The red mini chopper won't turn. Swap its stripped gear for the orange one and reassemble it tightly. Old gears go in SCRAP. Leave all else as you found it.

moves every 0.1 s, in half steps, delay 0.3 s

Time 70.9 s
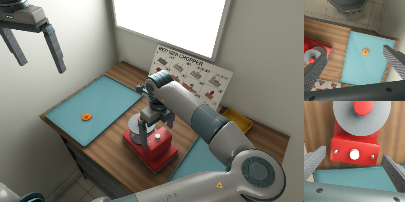C545 R506664366500600500575500566127e552600295 L417587376500600500404500527128e336547380

hold
hold
hold
hold
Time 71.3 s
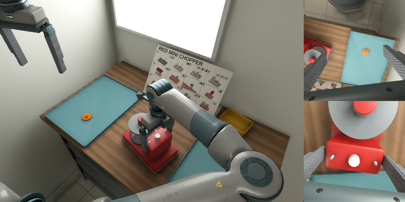C545 R506672366499600500575501566127e553603295 L417587376500600500404500527128e337547380

R498498499500500500480
hold
hold
hold
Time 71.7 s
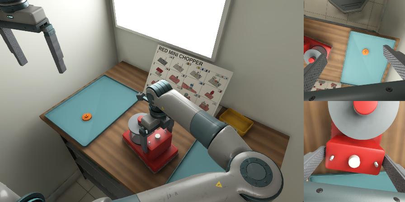C545 R506673366499600500575500566127e553603295 L417587376500600500404500527128e337547380

R496484498
R496462498
R498438499
R498420499
R497412497
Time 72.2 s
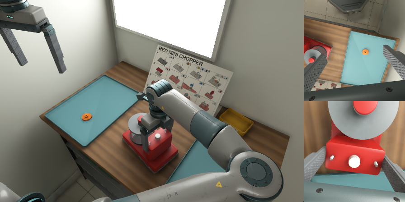C545 R506672366499600500575501566118e553603295 L417587376500600500404500527128e337547380

R496408498e489460504
R496408498
R498408499
R492408503
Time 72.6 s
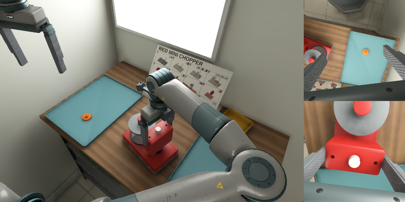C545 R506661366499600500575501566118e552599295 L417587376500600500404500527128e336547380

R484406511
R464418532498498499500
R438440560498494499500e457446577
R417470583501492498500e446452601
